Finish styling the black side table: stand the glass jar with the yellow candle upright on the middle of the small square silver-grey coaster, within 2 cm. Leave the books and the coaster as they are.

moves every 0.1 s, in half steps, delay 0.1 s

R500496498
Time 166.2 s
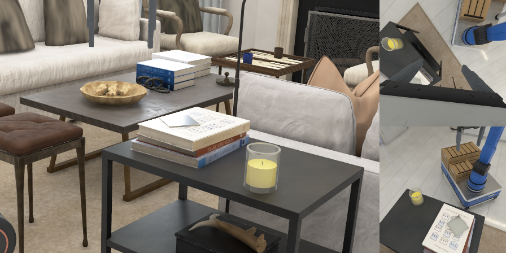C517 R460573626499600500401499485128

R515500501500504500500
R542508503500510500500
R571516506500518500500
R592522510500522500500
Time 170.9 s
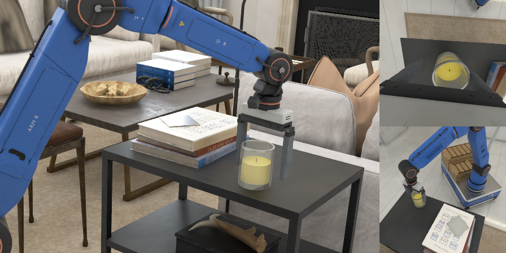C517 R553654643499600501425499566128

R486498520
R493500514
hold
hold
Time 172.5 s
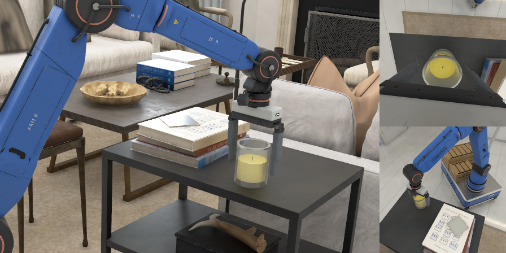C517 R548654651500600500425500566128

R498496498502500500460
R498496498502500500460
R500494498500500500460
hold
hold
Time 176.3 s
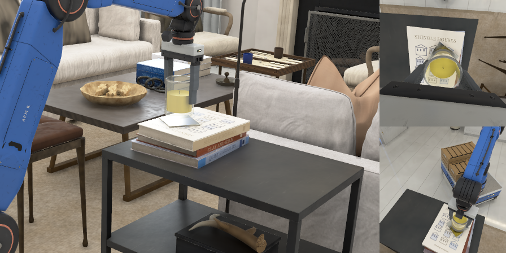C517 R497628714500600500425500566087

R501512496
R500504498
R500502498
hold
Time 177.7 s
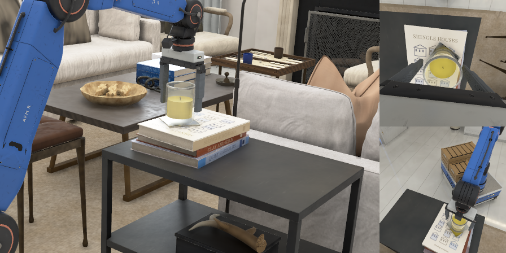C517 R498631714500600500425500566128

R499386496
R500378498
R498376498
R498394498
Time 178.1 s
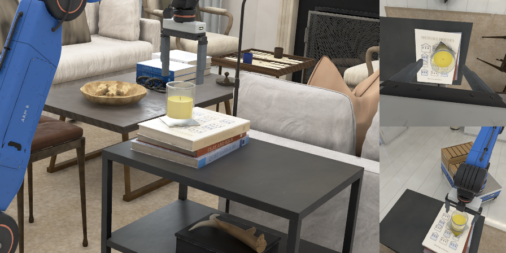C517 R498608714500600500425500566128

R498422498
R500454498
hold
hold
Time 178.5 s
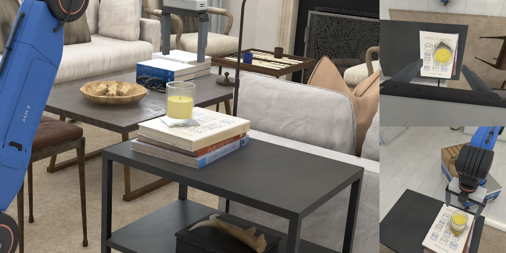C517 R498594714500600500425500566128

R497496497
hold
hold
hold
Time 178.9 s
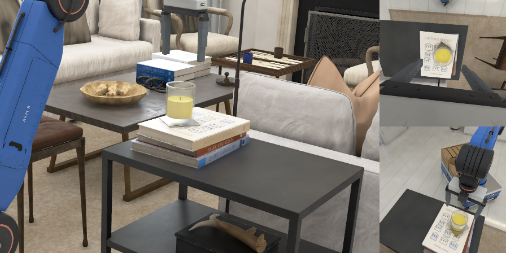C517 R498594714500600500425500566128

hold
hold
hold
hold
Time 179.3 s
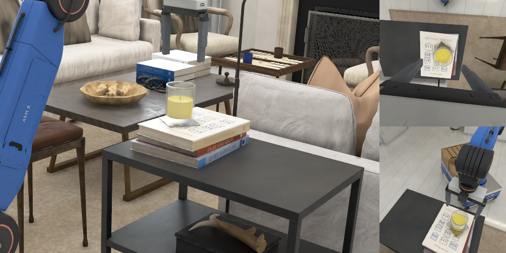C517 R498595714500600500425500566128

hold
hold
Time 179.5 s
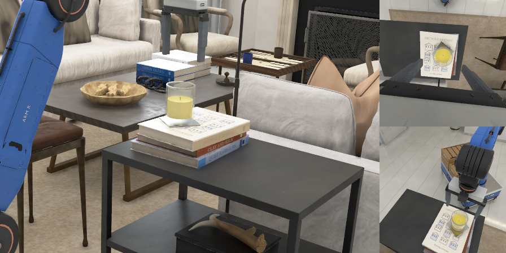C517 R498595714500600500425500566128

hold
hold
hold
hold
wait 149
done
